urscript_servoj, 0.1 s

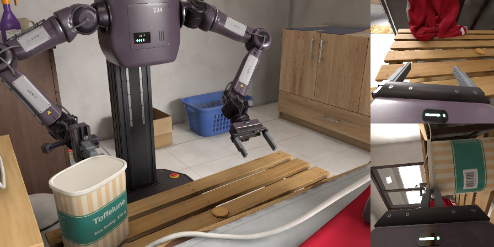R joints -1 71 -59 106 59 -6 -33, 506 -354 746, 100 3 0, 0 0 -100, 9. L joints 46 58 -109 105 42 -36 -113, 510 215 624, 88 -10 -47, -12 -99 -1, 110. Torso joints 563. Camera 1360 -563 1143, -81 47 -35, 50 86 -2
servoj([-0.0135, 1.2469, -1.0225, 1.8571, 1.0362, -0.1119, -0.5706]) # right
rq_move(234) # right
servoj([0.8079, 1.0135, -1.9078, 1.8307, 0.7379, -0.6356, -1.9808]) # left
rq_move(0) # left
set_torso([0.563])

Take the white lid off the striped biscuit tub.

servoj([-0.0138, 1.2466, -1.0228, 1.8565, 1.0354, -0.1122, -0.5704]) # right
rq_move(255) # right
